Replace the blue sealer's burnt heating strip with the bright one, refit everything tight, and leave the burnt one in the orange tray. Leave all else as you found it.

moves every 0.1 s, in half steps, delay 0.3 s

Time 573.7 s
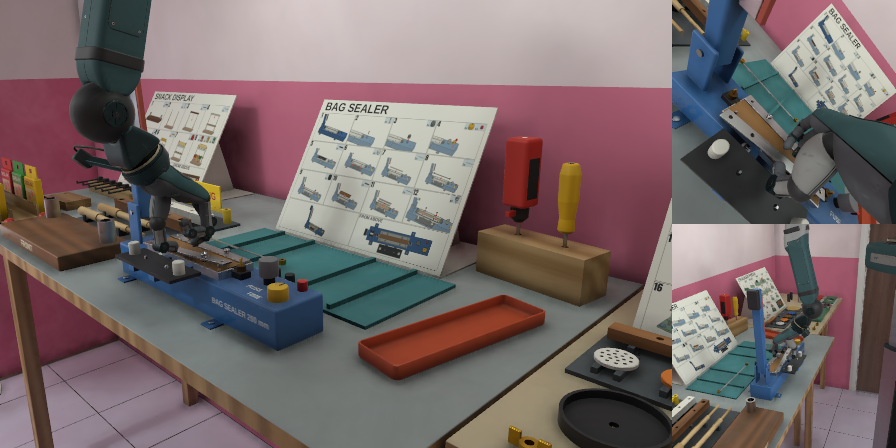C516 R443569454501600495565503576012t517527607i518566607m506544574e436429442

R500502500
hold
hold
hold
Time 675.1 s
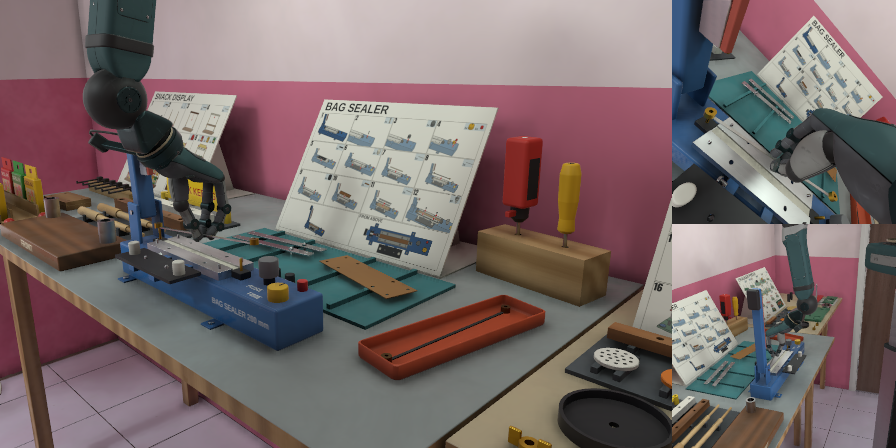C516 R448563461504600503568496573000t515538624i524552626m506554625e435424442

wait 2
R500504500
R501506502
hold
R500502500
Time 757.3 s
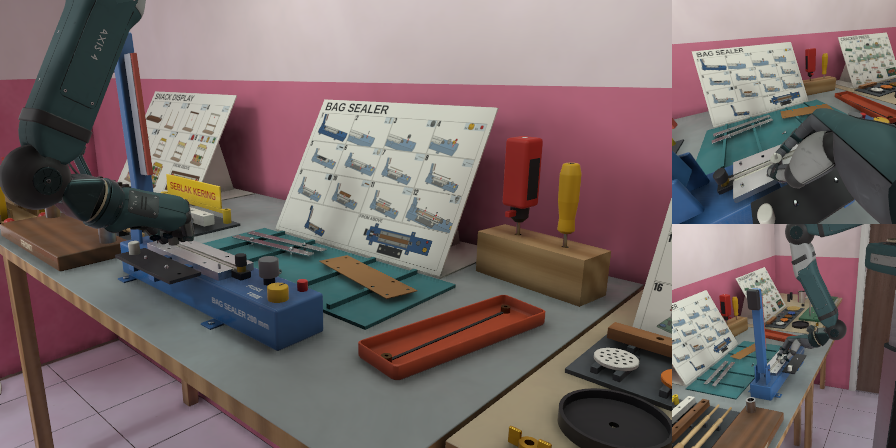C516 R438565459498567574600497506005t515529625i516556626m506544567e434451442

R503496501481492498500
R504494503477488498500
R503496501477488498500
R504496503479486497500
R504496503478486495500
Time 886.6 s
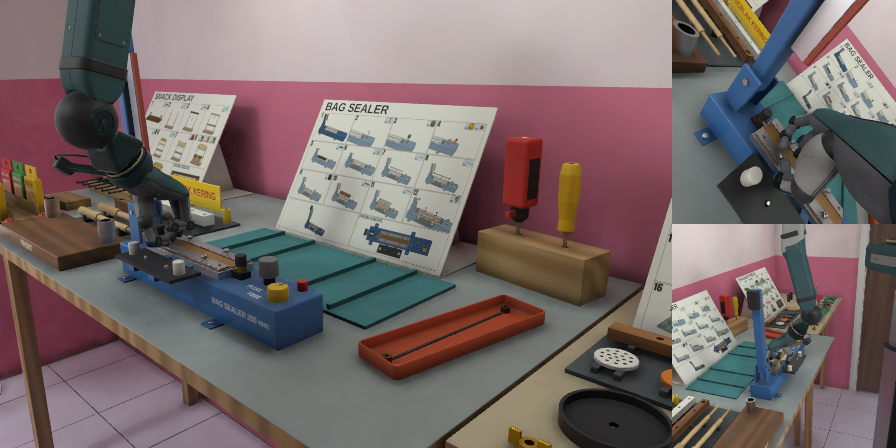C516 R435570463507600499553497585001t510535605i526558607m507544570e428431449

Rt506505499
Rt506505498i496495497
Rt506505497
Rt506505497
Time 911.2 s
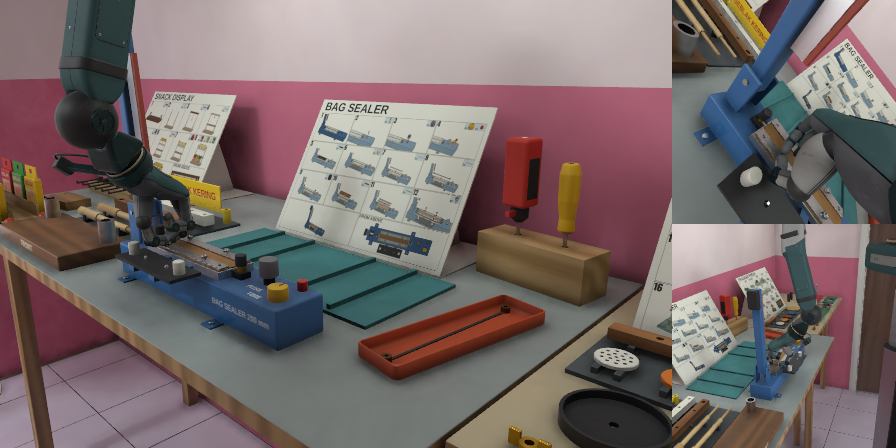C516 R435570463507600499553497585000t518535605i519557607m506544571e428431449

Rt494503500i505496500
Rt499505500i500495499
Rt504507499i496492498
Rt506509498i495491497
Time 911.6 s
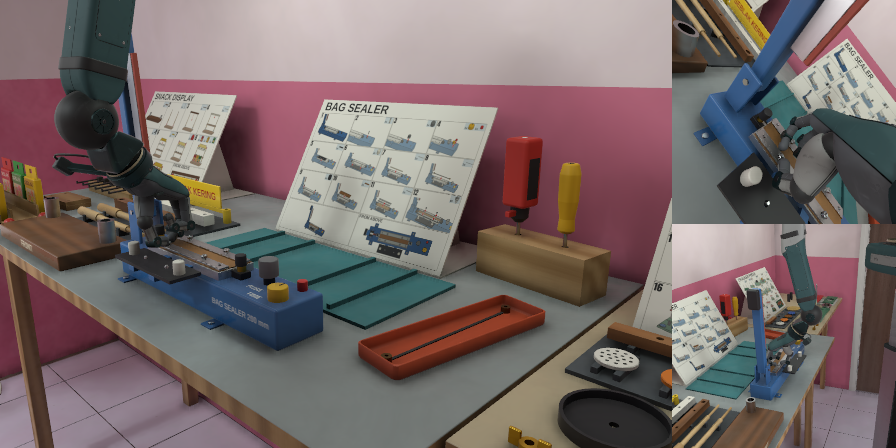C516 R435570463507600499553497585002t512534605i525558607m506544571e428431449

Rt506505498i497494498
Ri497495497
Ri496495497
Rt505506496i496495496
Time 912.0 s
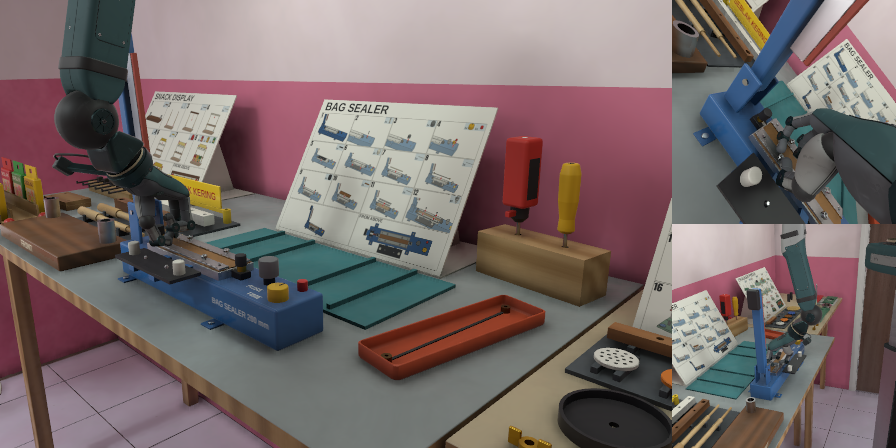C516 R435570463507600499553497585000t511538606i525553608m506544571e428431449

Rt505506496
Rt506507496i498494496
Ri498494496
hold
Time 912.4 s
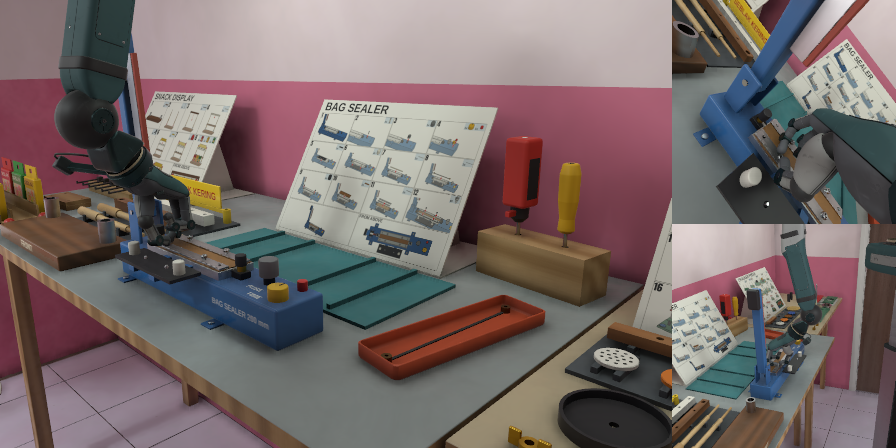C516 R435570464507600499553497585000t514537607i523554609m506544571e428431449

Rt504507496
Rt501499499i499501499
Rt501497499i499504499
hold
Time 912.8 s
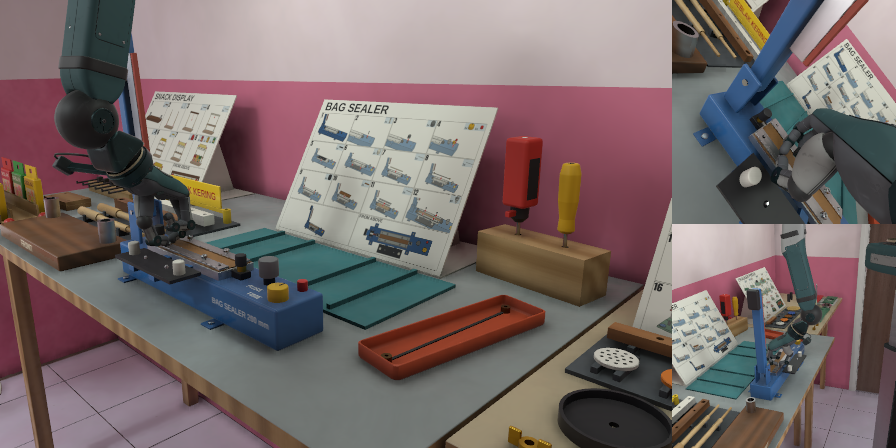C516 R435570463507600499553497585000t517537606i519555608m506544571e428431449

Rt497497500i502504500
Rt494499500i506501500
Rt491501500i508498500
Rt492502500i507497500
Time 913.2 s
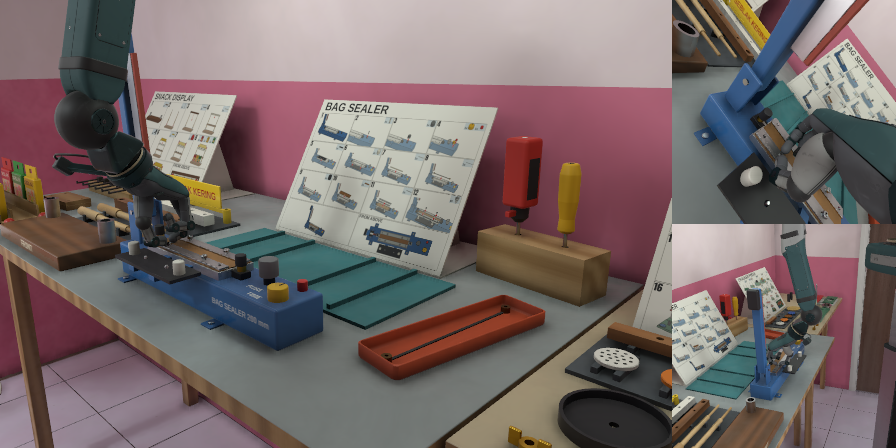C516 R435571463507600499553497585001t518535605i518558607m506544571e428432449

Rt497504500i503495499
Rt502507499i498493498
Rt506509498i495491497
Rt506506499
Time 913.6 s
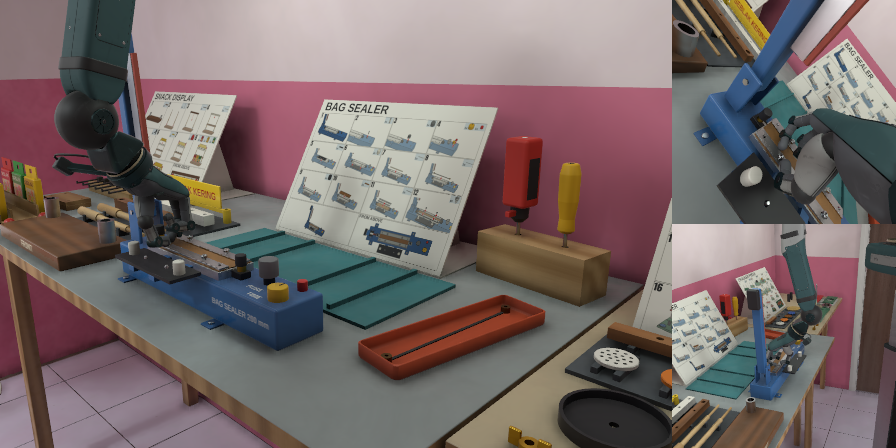C516 R435570463507600499553497585001t509535605i527557608m506544571e428431449

hold
Rt506505498
Rt506506497i497495497
Rt506506496i496495497
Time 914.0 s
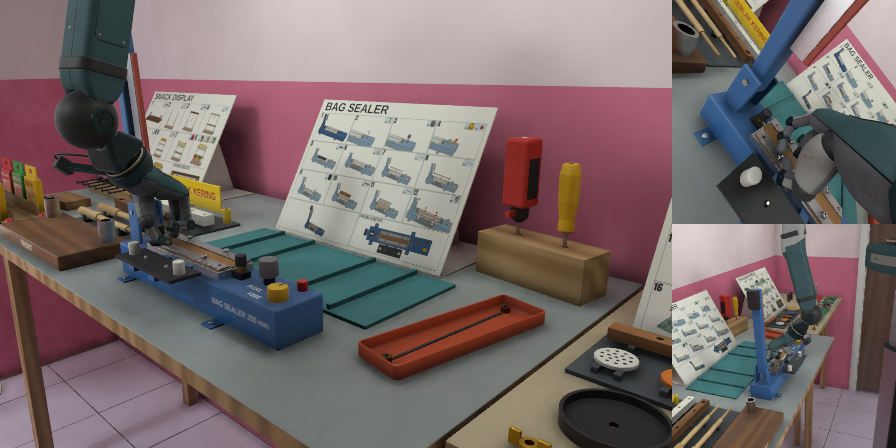C516 R435570463507600499553497585000t511538606i525553608m506544571e428431449

Rt506506496
Ri497494496
Rt505507496
hold
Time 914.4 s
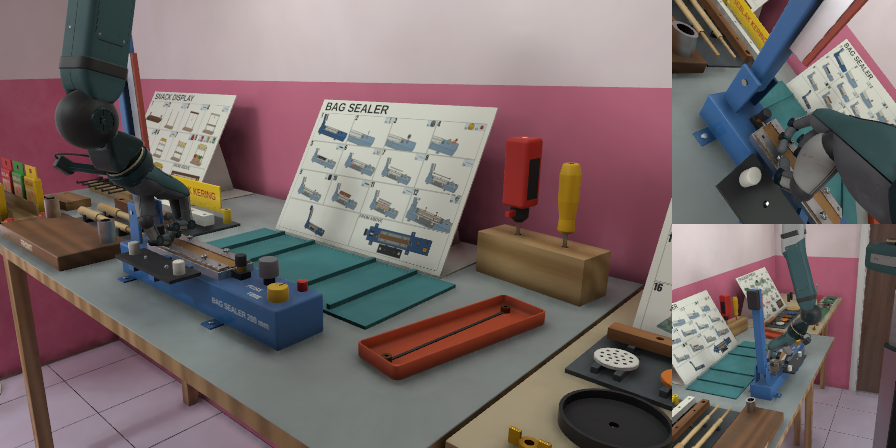C516 R435570463507600499553497585000t514537607i523554608m506544571e428431449

Rt501500499i499500499
Rt502498499i500503499
Rt501497499i499505499
Rt499497500i501504500
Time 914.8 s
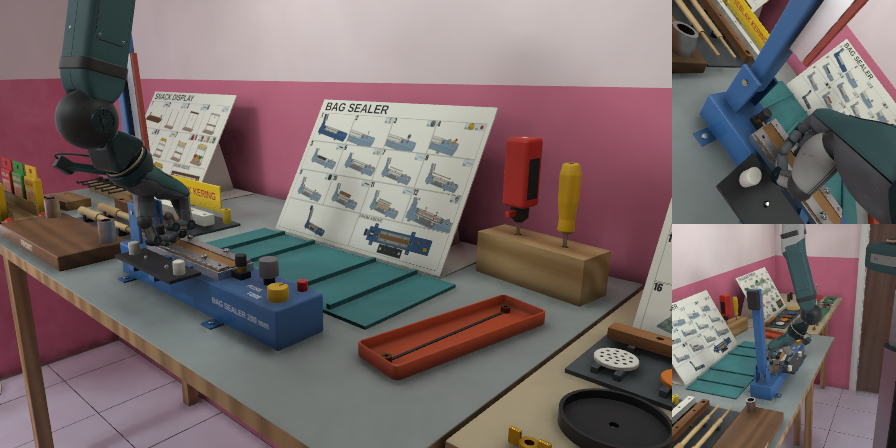C516 R435570463507600499553497585000t517536607i519555608m506544571e428431449

Rt495499500i504502500
Rt492500500i508498500
Rt491502500i508497500
Rt494503500i504496500
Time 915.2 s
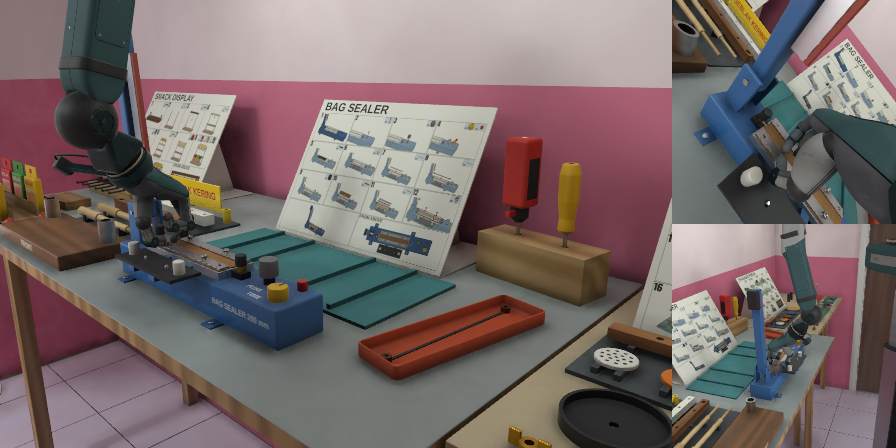C516 R435570463507600499553497585002t518534606i518559607m506544571e428432449

Rt500505500i499494499
Rt505508498i496492497
Rt506508498i495491497
Rt506505498i497494498
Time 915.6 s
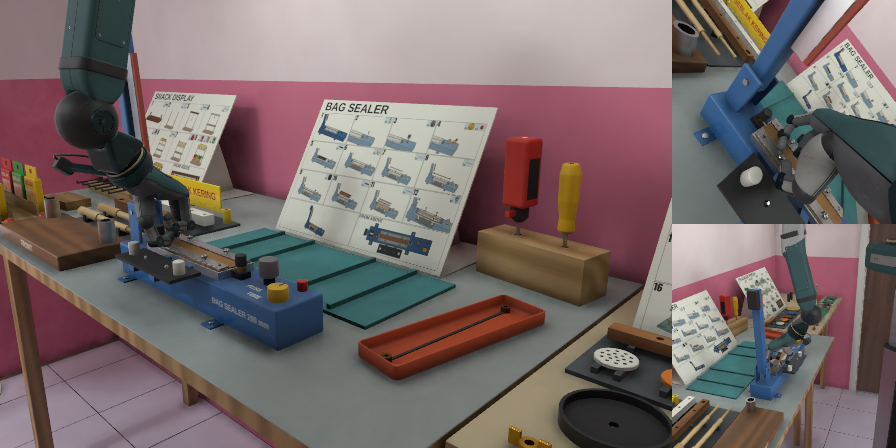C516 R435570463507600499553497585000t509535606i527557608m506544571e428431449

hold
Rt506505497i497495496
hold
Rt506506496i496495496
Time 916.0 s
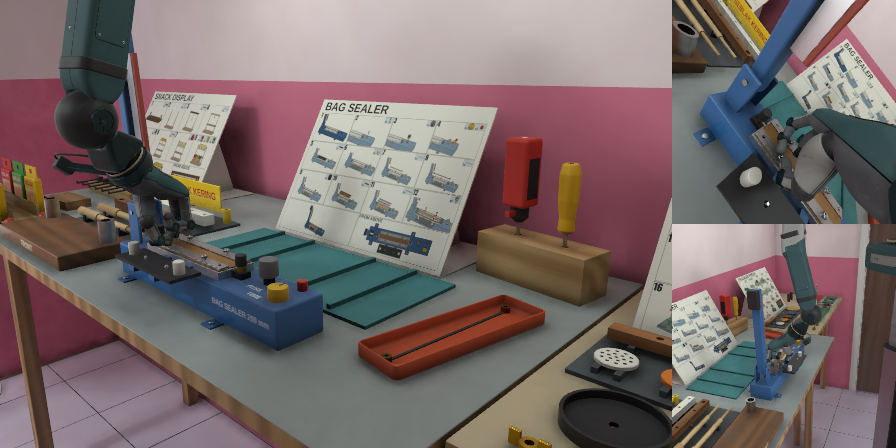C516 R435570463507600499553497585000t511538607i524553608m506544571e428431449

Rt506506496
Rt506507496i498494496
Rt505507496
hold
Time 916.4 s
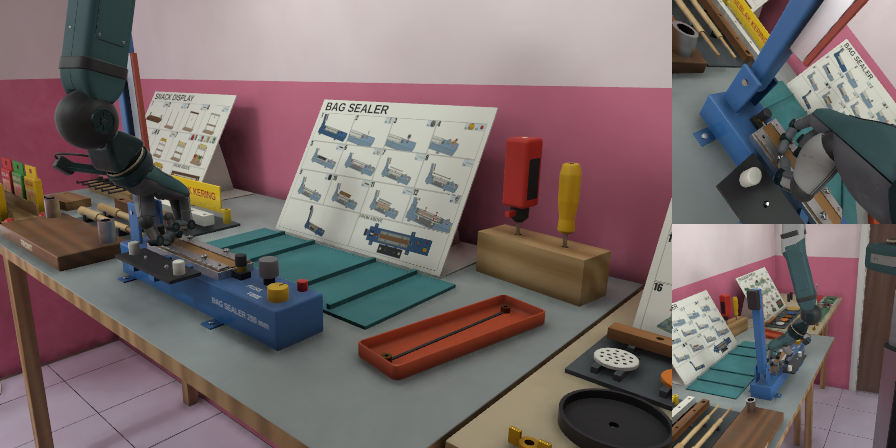C516 R435570463507600499553497585000t514537607i522554609m506544571e428431449

Rt502498499i499502499
Rt502497499i499505499
Rt501497499
Rt497498500i503503500
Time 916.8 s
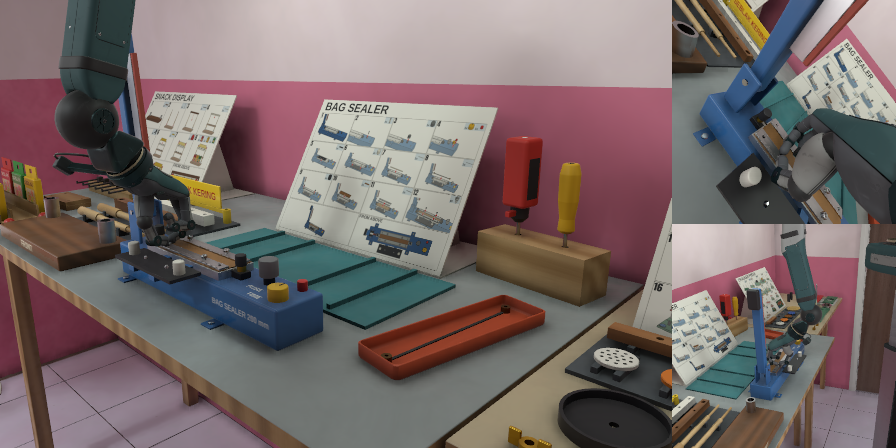C516 R435570463507600499553497585000t517537606i519555609m506544571e428431449

Rt493500500i506500500
Rt491501501i508497500
Rt493502501i506496500
Rt497504500i501495499
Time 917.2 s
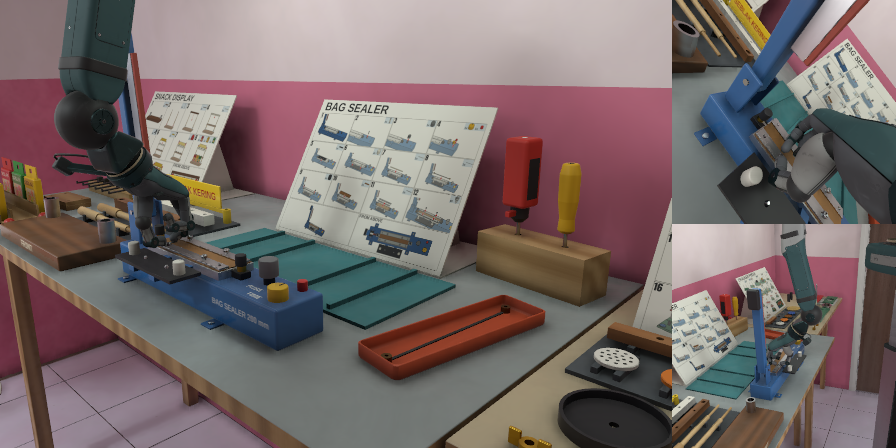C516 R435570463507600499553497585003t517534605i520560608m506544571e428431449

Rt503507498i497493498
Rt506509497i495491497
Rt506506499
Rt506505498i497494497
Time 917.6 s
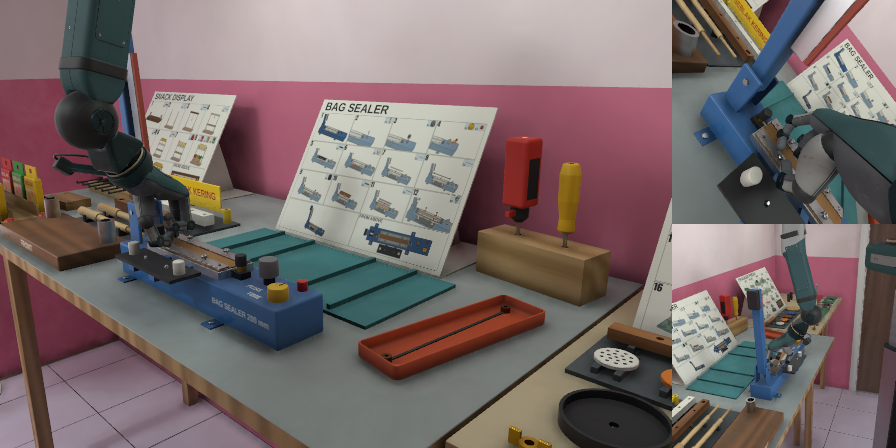C516 R435570463507600499553497585000t509537606i526555607m506544571e428431449

hold
Rt506506496i496495496
Rt506506496
Rt506506496i496495496
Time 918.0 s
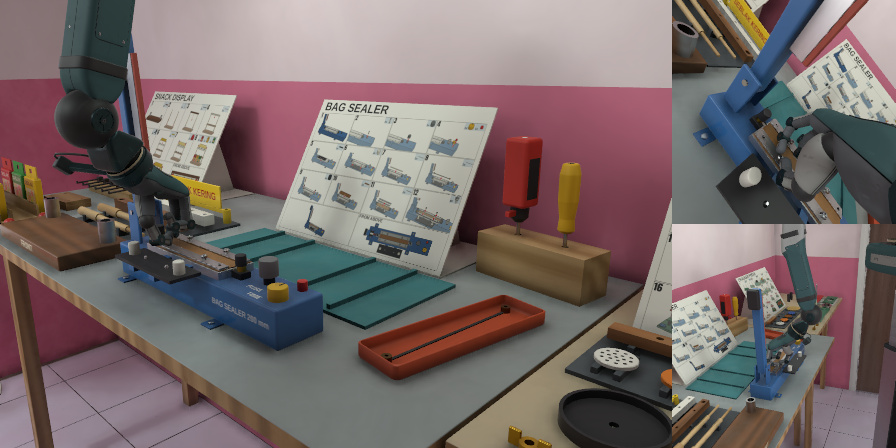C516 R435570463507600499553497585000t511538607i525553608m506544571e428431449

Rt506507496
Ri499494496
hold
Rt501499499i499501499
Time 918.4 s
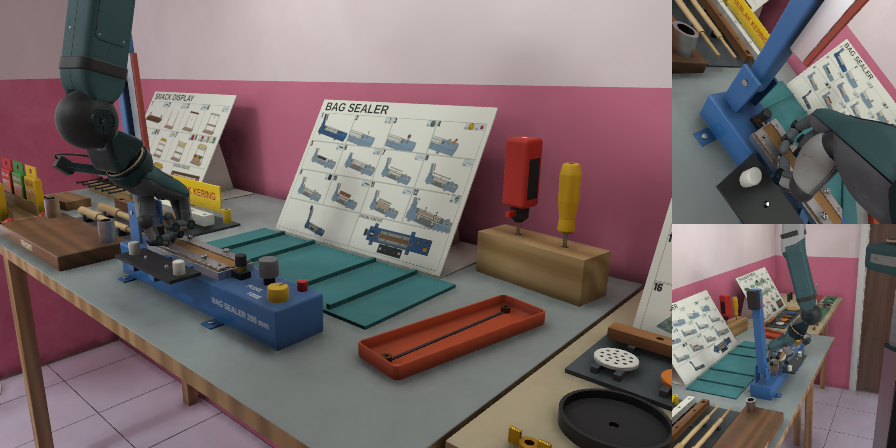C516 R435570464507600499553497585000t515537607i521555608m506544571e428431449

Rt501498499i499504499
Rt501497499i499505500
Rt499497500i502504500
Rt495499500i505501500
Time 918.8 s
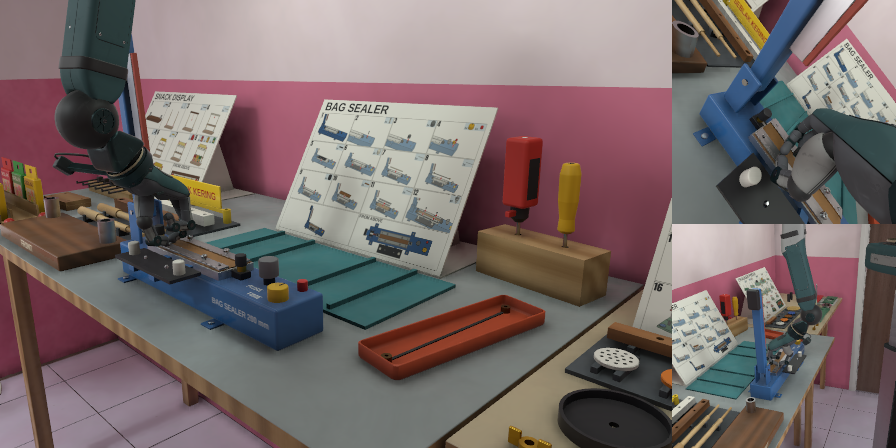C516 R435570463507600499553497585000t517536606i519555608m506544571e428431449

Rt492501500i508498500
Rt491502500i507496500
Rt495503500i503495500
Rt501506499i499493498
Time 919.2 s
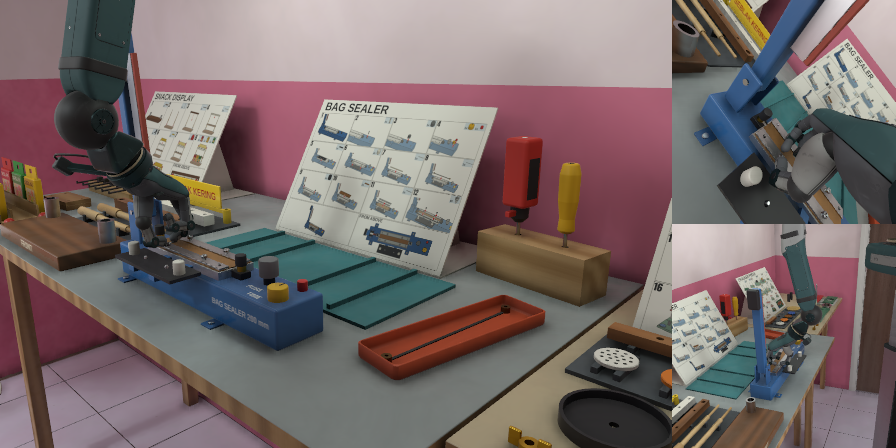C516 R435570463507600499553497585003t517534606i520560608m506544571e428431449

Rt505508498i495492497
Rt507507498i496493497
Ri496494498
Ri497494497
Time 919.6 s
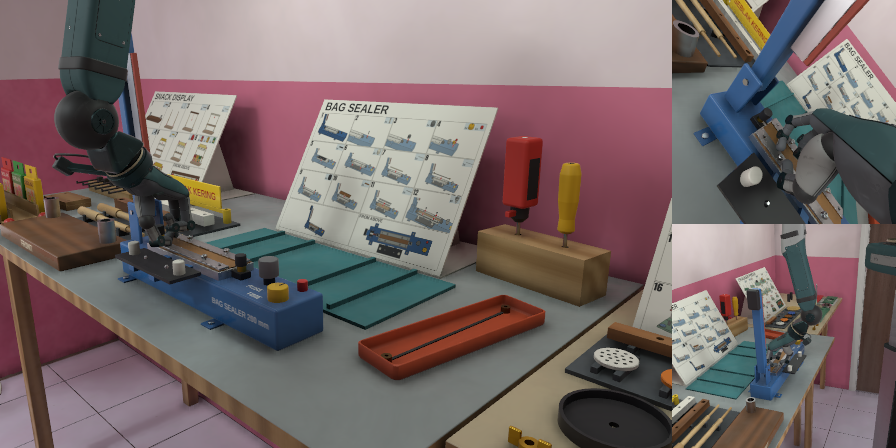C516 R435570463507600499553497585000t509537605i526554607m506544571e428431449

Rt505506497
Rt505506496i497494496
Rt505506496
Rt505507496i497494496
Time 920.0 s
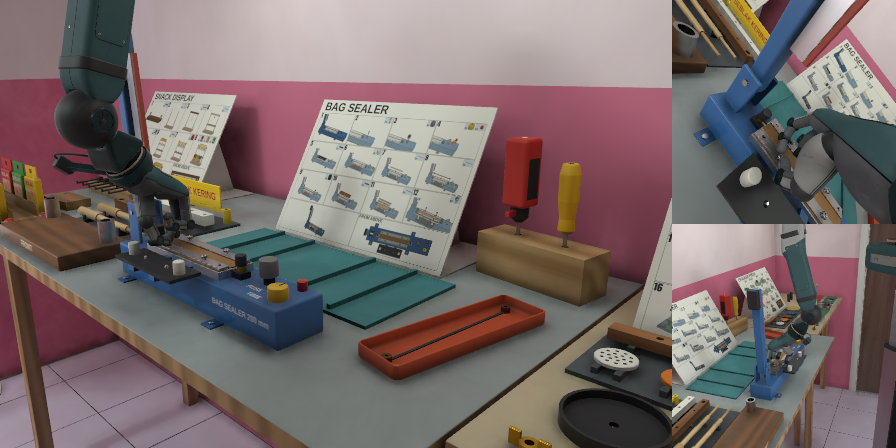C516 R435570463507600499553497585000t513537607i524554609m506544571e428431449

Rt504507496
Rt504507496
Rt501500499i499500499
Rt501498499i499503499
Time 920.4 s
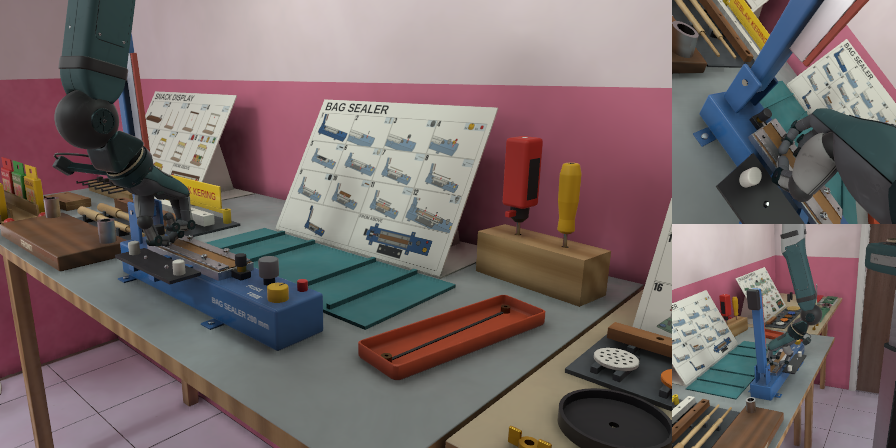C516 R435570463507600499553497585000t516537607i520555609m506544571e428431449

Rt501497499i499505499
Rt500497500i501504500
Rt496498500i503502500
Rt492500500i507499500
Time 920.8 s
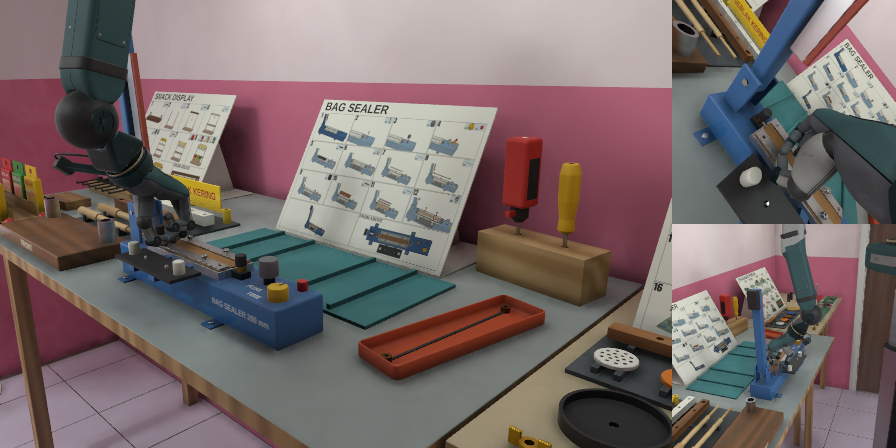C516 R435570463507600499553497585000t518536606i519556608m506544571e428431449

Rt491502500i508497500
Rt494503500i506496500
Rt499505500i500494499
Rt504507498i496492497
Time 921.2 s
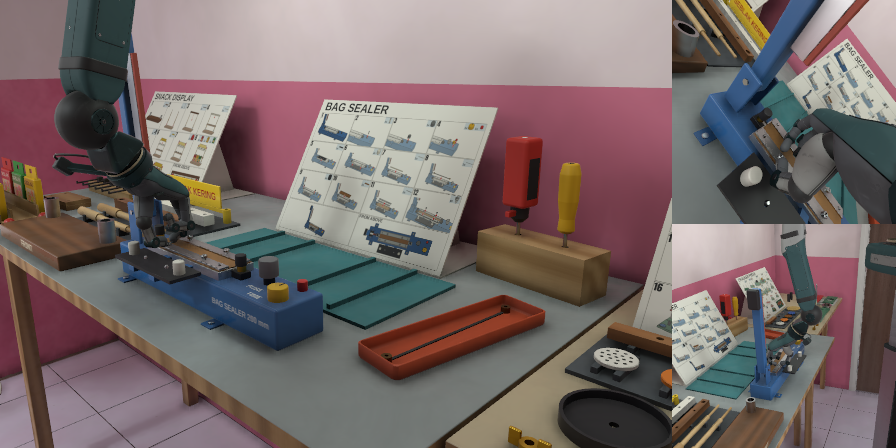C516 R435570463507600499553497585002t513534605i523559608m506544571e428431449

Rt506509498i495491497
Rt506505499i497494498
Rt506505498i496495497
Rt506505497i496495496
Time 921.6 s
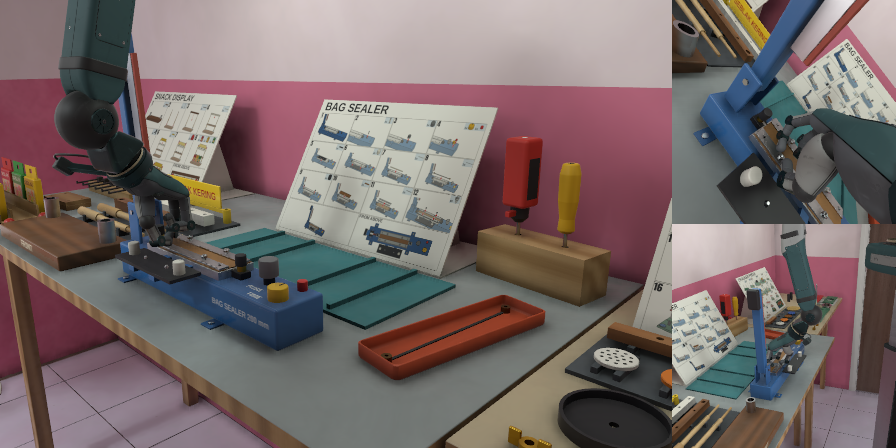C516 R435570463507600499553497585000t510538605i525553607m506544571e428431449

Rt506506496
Rt505506496i498494496
Rt506507496i498494496
Ri498494496
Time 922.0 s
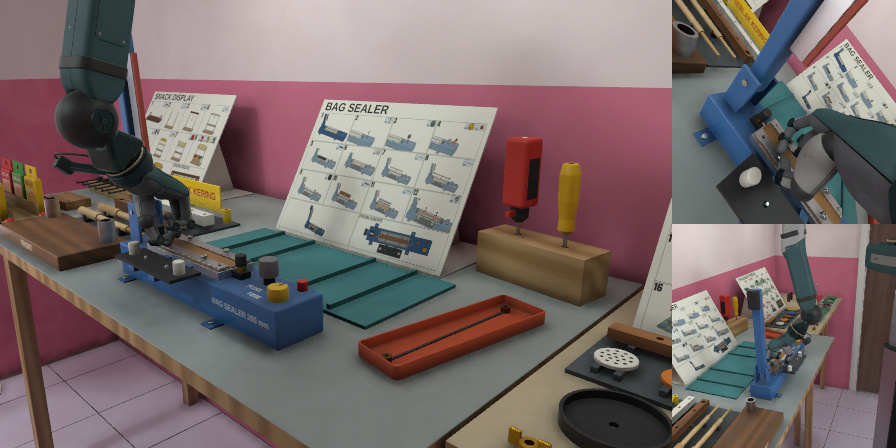C516 R435570464507600499553497585000t513537607i523554609m506544571e428431449

Rt505507496
hold
Rt501498499i499501499
Rt501497499i499504499
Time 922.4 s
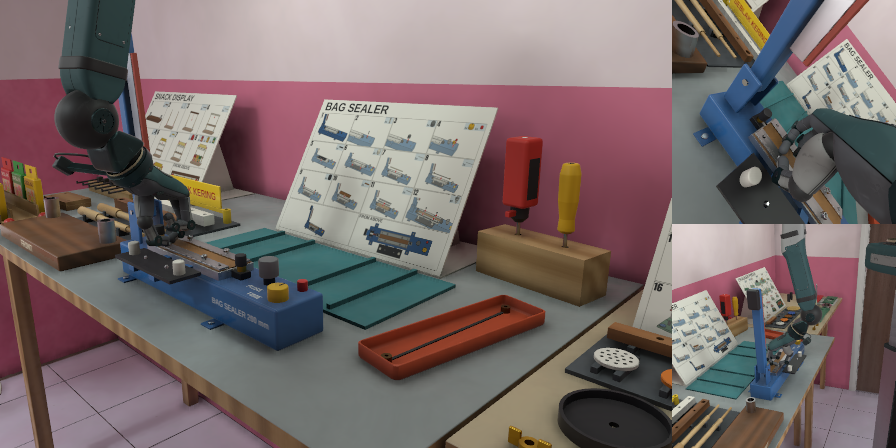C516 R435570463507600499553497585000t516537607i520555609m506544571e428431449

Ri499505499
Rt498498500i502504500
Rt494500500i506501500
Rt491501500i508497500
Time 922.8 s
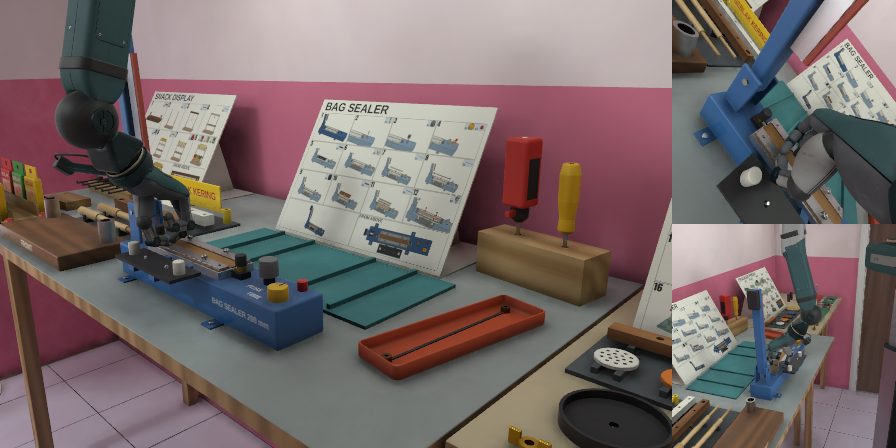C516 R435571463507600499553497585001t518535606i519557608m506544571e428432449

Rt492501500i507496500
Rt496503500i502495500
Rt502506499i498493498
Rt506509498i495491497
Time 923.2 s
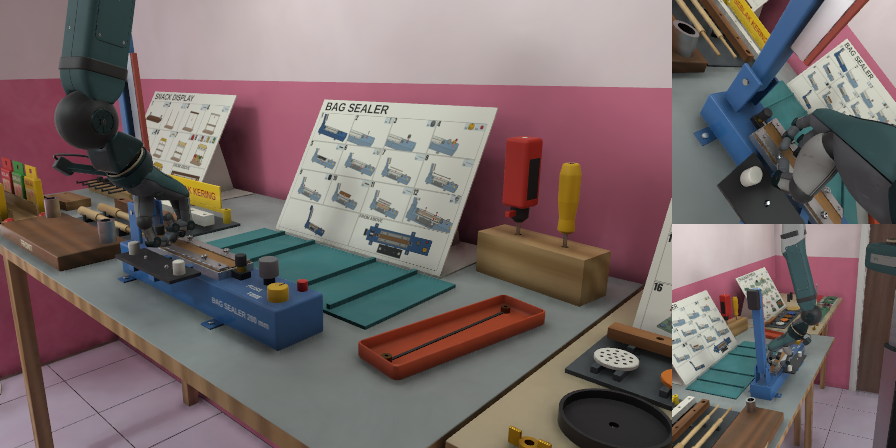C516 R435570463507600499553497585001t511535606i525558608m506544571e428431449

Rt507507498
hold
hold
Rt506505497i496495496
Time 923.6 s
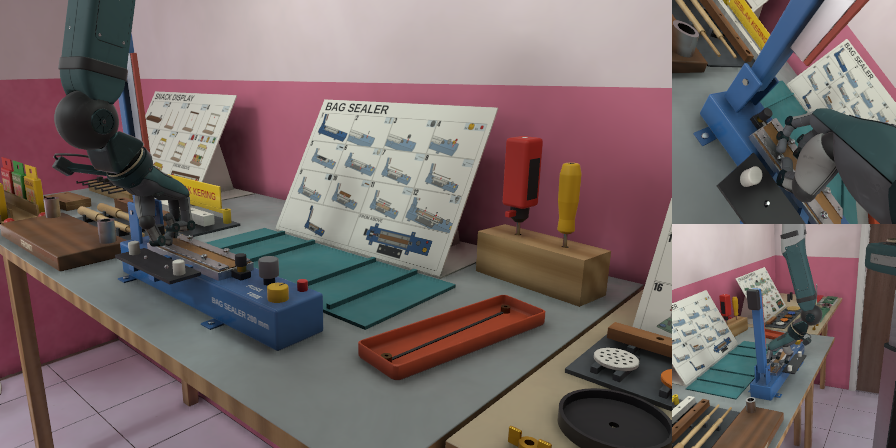C516 R435570463507600499553497585000t511538606i525553607m506544571e428431449

hold
Rt507505497
Rt507506496i498494496
hold
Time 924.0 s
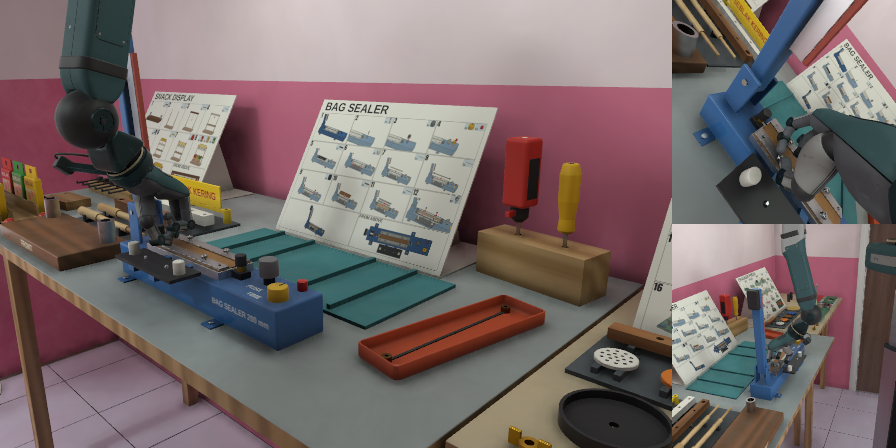C516 R435570463507600499553497585000t512538606i523554609m506544571e428431449

Rt504507496
Rt502500499i499500499
Rt502498499i499503499
Rt501497499i499505500
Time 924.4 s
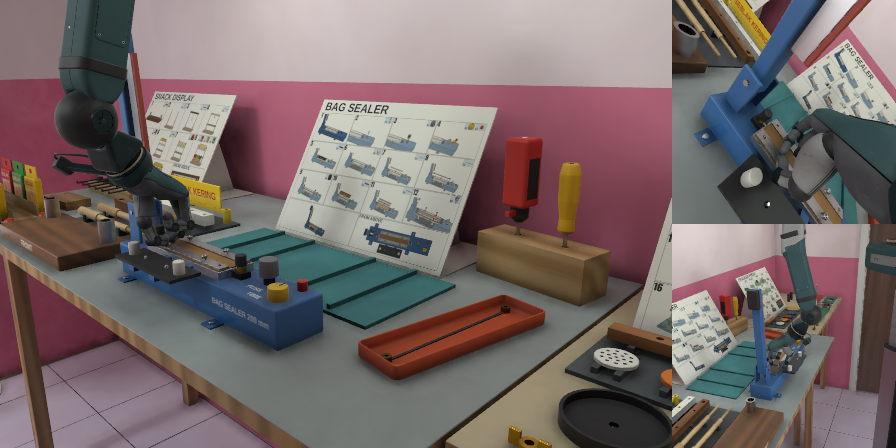C516 R435570464507600499553497585000t517536607i519555608m506544571e428431449

Rt499497500i501504500
Rt495499500i504502500
Rt492501500i508499500
Rt491502500i508497500
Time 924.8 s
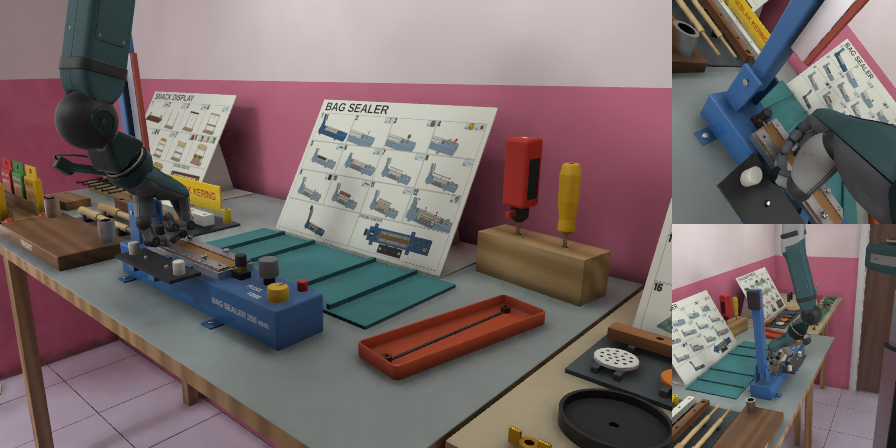C516 R435570463507600499553497585001t519535606i518557608m506544571e428431449

Rt495503500i505496500
Rt500505499i499494498
Rt504508498i495492497
Rt506508498i495491497
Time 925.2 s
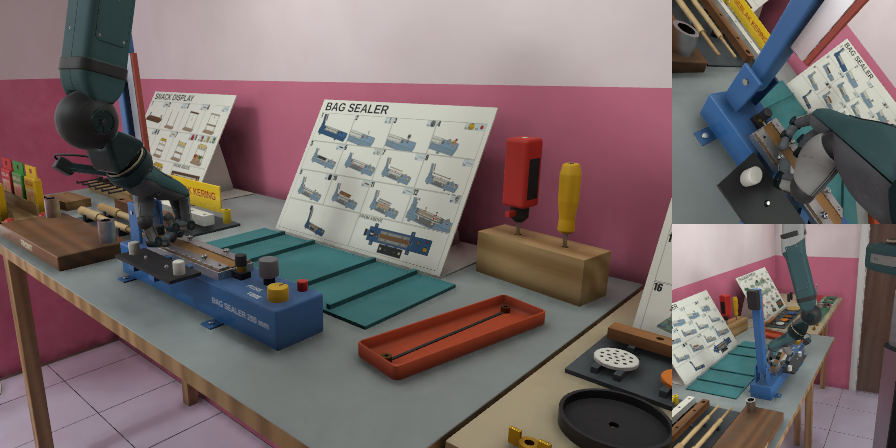C516 R435570463507600499553497585001t510535606i527557608m506544571e428431449

Rt506505499i497494498
Rt506505498i497494497
Rt506505497
Rt506506496i496495496
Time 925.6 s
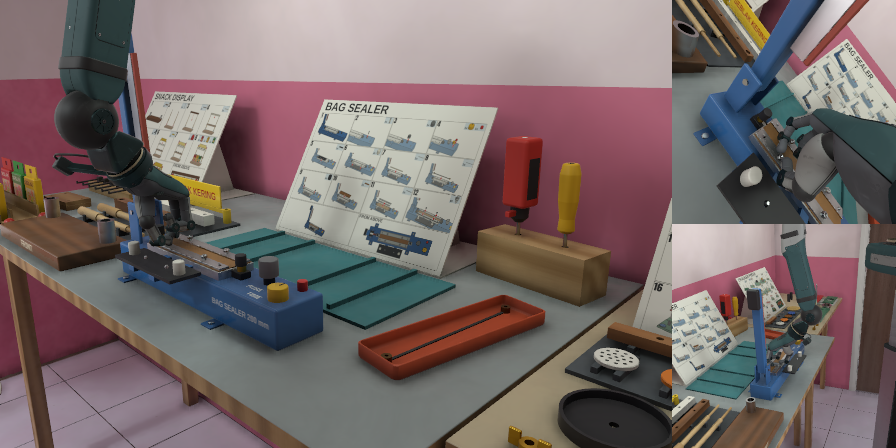C516 R435570463507600499553497585000t510538606i525553608m506544571e428431449

Rt506506496
hold
Rt505507496i499494496
Rt505507496
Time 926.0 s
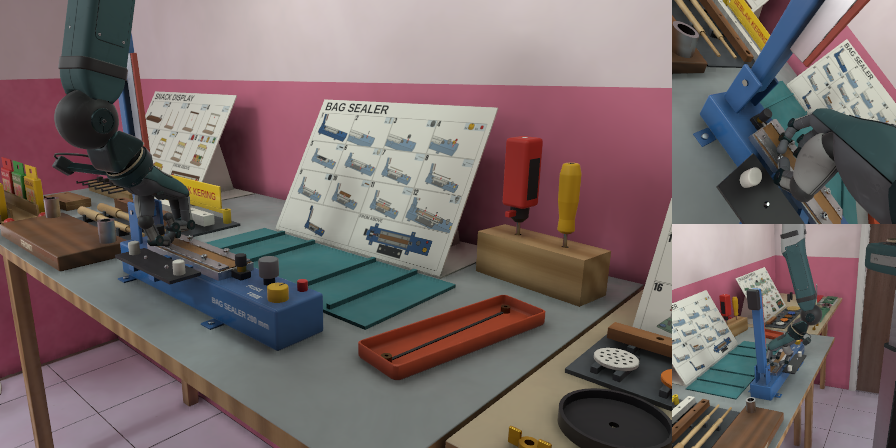C516 R435570464507600499553497585000t514537607i523554609m506544571e428431449

hold
Rt502504497i500496497
Rt501500498i499501498
Rt501497499i499505500
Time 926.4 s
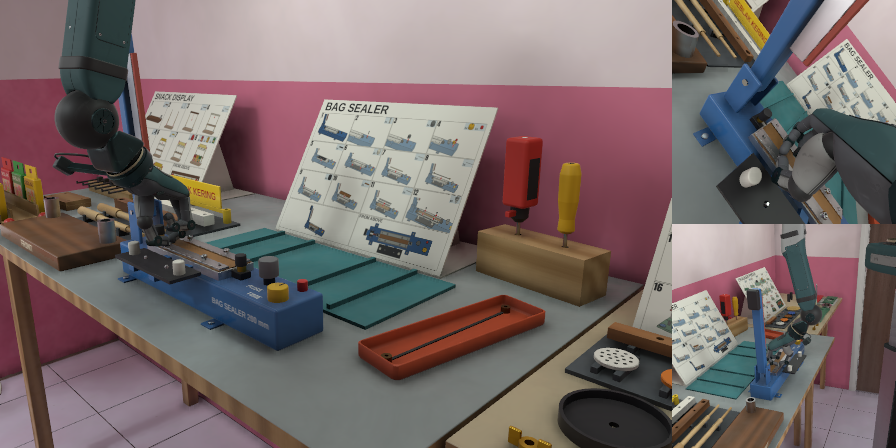C516 R435570463507600499553497585000t517537607i520555608m506544571e428431449

Ri499505500
hold
Ri500501500
Rt499499500i501500500
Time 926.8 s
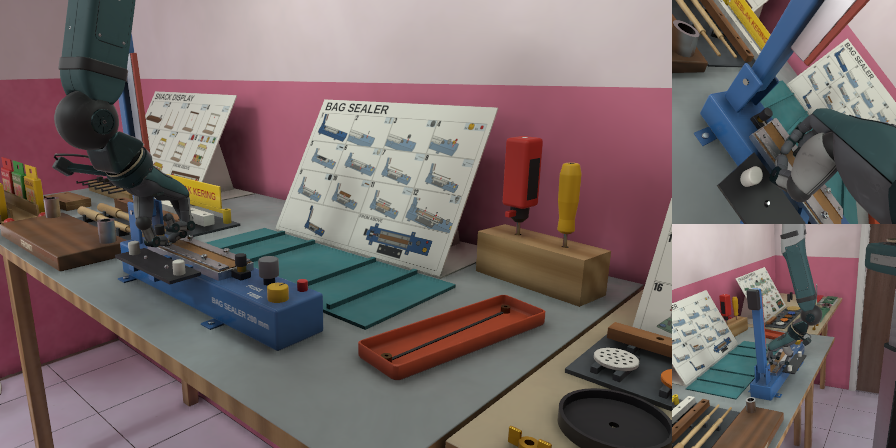C516 R435571463507600499553497585001t518535605i518557608m506544571e428432449

Rt499500500i500501500
Rm500500502
Rt500499501m500499504
Rt500499501m500500502
Rt500504501i501495500m500500502
Rm500500501
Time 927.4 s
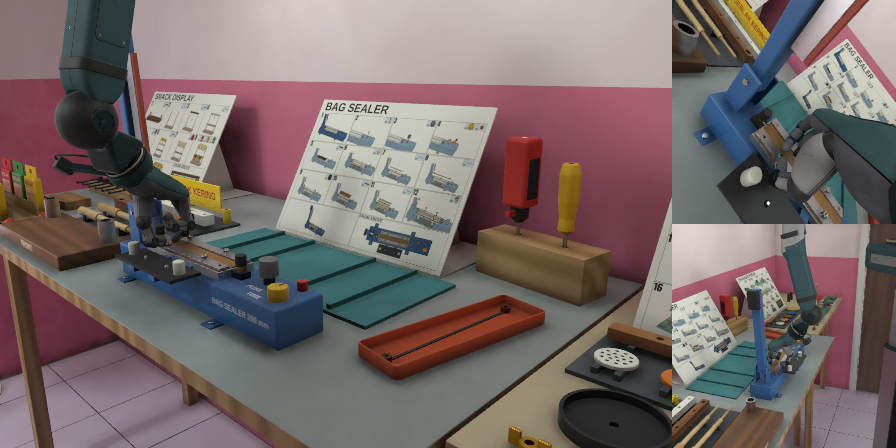C516 R435570463507600499553497585004t518534606i518561608m506544571e428431449

Ri501495500
Rt500502500i500495500
Rt500497500i500495500
Rt500498499i500499499
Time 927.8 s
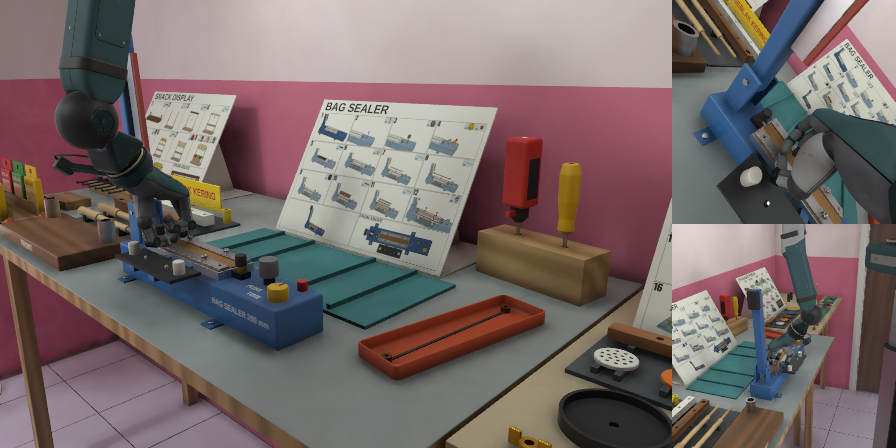C516 R435570463507600499553497585000t518537607i519556608m506544574e428431449

Rt501502497i501497497m500500498
Rt500502498m500500497
Rt500504499i500496498m500500497
Rt500504499i500495498m500500497
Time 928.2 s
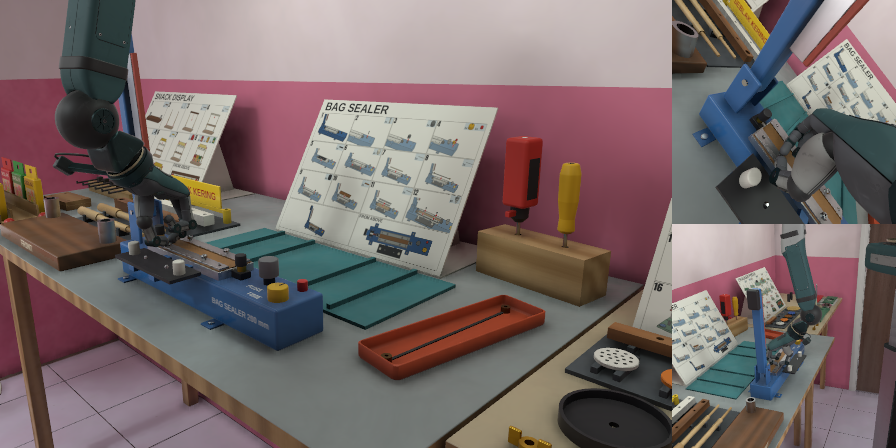C516 R435570464507600499553497585000t518536606i519555608m506544573e428431449

Rt500504498m500500497
Rt500505498i501493497m500500497
Rt501506497m500500497
Ri502493496m500500497
Rt501507496i502492495m500500497
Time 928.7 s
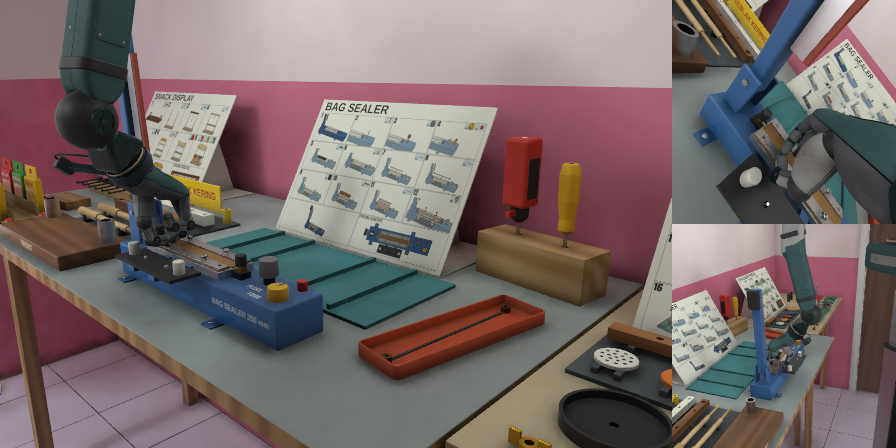C516 R435570464507600499553497585000t518536606i519555608m507544569e428431449

hold
Rt501508496i501491495m500501498
hold
hold
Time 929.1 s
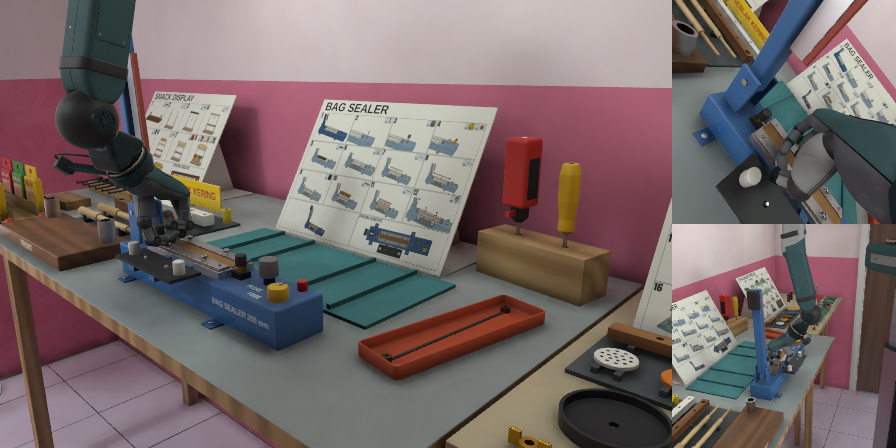C516 R435570463507600499553497585000t518536606i520555608m507544566e428431449

Rt500508496m500500498
hold
hold
hold
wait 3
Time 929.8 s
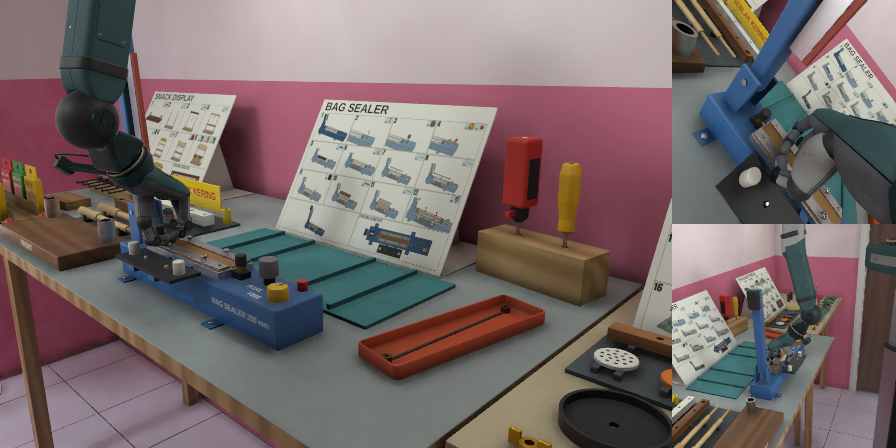C516 R435570463507600499553497585000t518536606i520555608m507545563e428431449

Rt501505497i500495497m500500501
Rt500498500i500504500m500500502
Rt499497500i501505500m500500503
Rt497498500i504504500m500500503
Rt494499500i506501500
Rt493501500i507498500m500500502
Ri504497500
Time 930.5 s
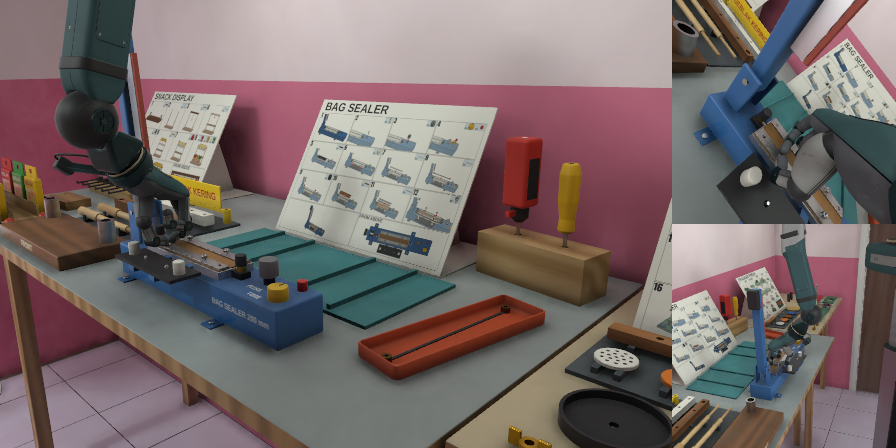C516 R435570463507600499553497585002t518534606i521558608m507544565e428432449

Rt499504499i500494499m500500502
Rt504509498i495491497
Rt507512496i494489495
Rt507508498
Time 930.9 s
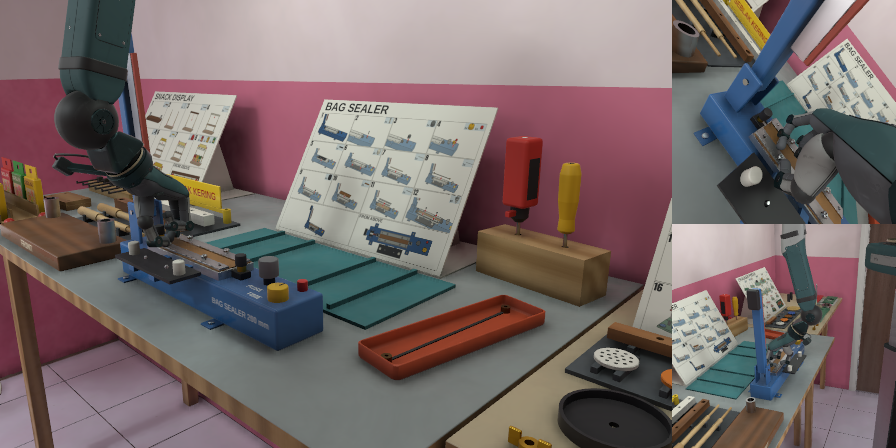C516 R435570463507600499553497585001t511535606i527557608m507544567e428431449

Rt507508497
Ri495492495m500500501
Rt506508495
hold
